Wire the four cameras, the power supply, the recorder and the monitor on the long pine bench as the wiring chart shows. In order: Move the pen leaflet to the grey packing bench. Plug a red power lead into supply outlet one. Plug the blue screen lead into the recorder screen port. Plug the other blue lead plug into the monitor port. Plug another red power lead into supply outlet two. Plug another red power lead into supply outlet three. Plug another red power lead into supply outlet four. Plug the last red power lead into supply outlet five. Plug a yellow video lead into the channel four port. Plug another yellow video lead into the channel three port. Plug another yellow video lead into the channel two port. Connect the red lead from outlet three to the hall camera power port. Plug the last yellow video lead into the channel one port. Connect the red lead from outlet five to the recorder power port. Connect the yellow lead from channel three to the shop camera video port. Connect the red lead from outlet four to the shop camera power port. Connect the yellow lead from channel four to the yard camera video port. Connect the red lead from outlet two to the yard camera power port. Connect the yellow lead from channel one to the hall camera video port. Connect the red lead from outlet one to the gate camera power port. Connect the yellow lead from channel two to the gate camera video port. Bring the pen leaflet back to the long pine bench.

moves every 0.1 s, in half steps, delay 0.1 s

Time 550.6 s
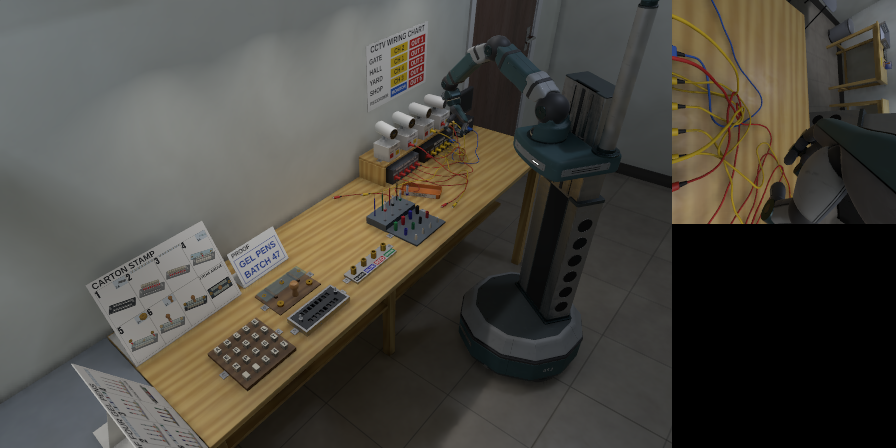C536 R615769781458586469590534472016t517525607i517569608m506544574e642658739

R501500491502560461500
R500498494504562456500
R502500493505556458500
R503500495504546463500
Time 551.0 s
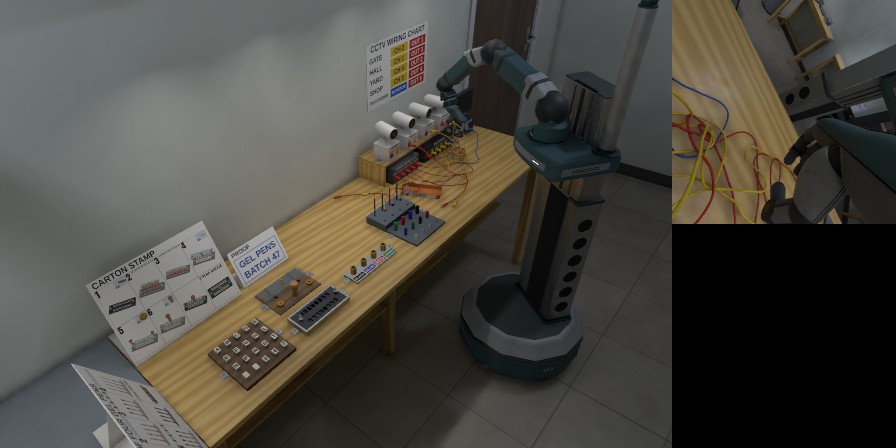C536 R616769780477596488575510435016t517525607i517569608m506544574e638663739

R503500497504534473500
R501500497503522482500
R501500497501510491500
R500502500
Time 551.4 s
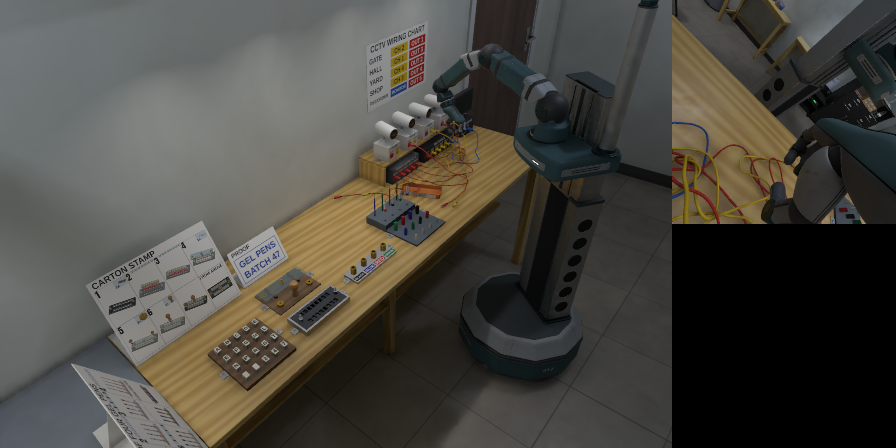C536 R616769780489599493563501423016t517525607i517569608m506544574e637666740

hold
hold
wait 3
R499500498
hold
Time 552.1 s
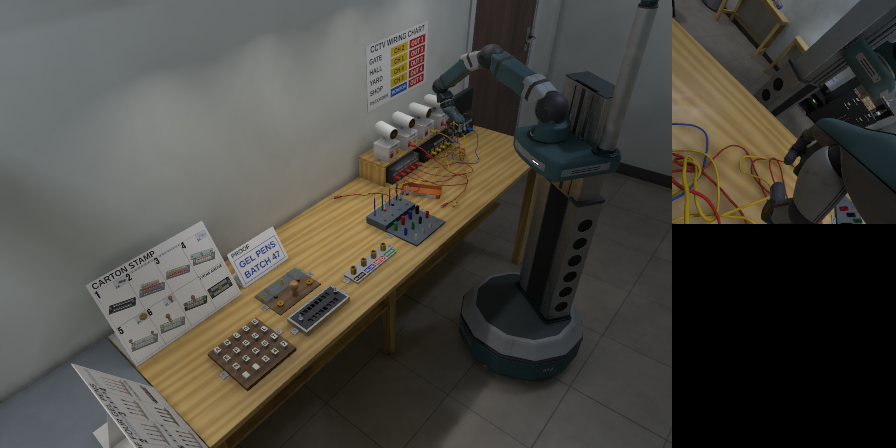C536 R616770780489599493563501422016t517525607i517569608m506544574e637666740

hold
hold
B500500502
B498500509
B495500520
